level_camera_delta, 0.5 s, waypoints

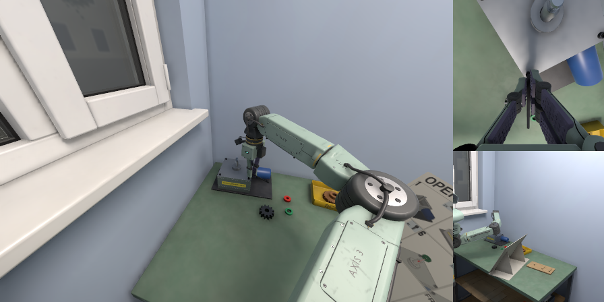R 103 417 517, 0 100 0, 67 0 74, 4. Base. Camera 537, 0 51 86, 100 0 0

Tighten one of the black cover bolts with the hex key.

R496501498500610500496
